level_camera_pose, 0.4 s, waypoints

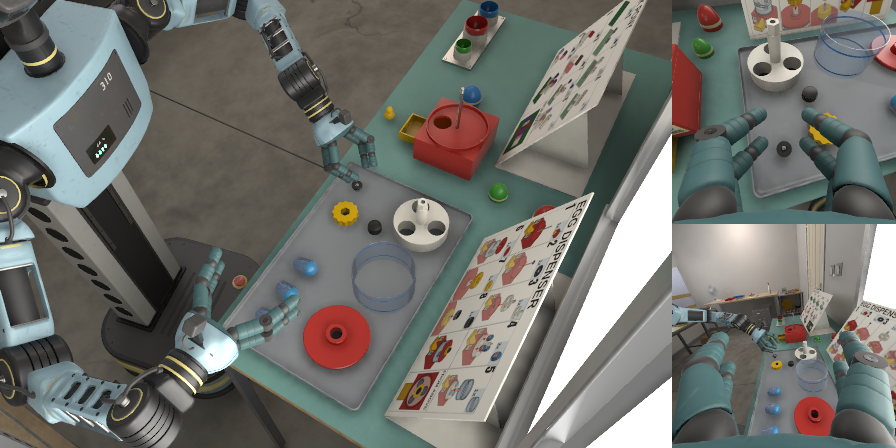R -171 730 383, 52 7 85, 84 13 -53, 112, tips 19 -66 131, 19 66 131, -19 66 131, -19 -66 131. L -23 979 780, 51 67 -54, -73 0 -68, 35, tips 19 26 131, 19 -26 131, -19 -26 131, -19 26 131. Base. Camera 1061, -6 83 55, 100 7 0
R457683346552507585584513447112t500500500i500500500m500500500r500500500 L494745445551567446427500432035t500500500i500500500m500500500r500500500 B500500500

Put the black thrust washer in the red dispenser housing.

L494757445551567446427500432035m500499500r500501500
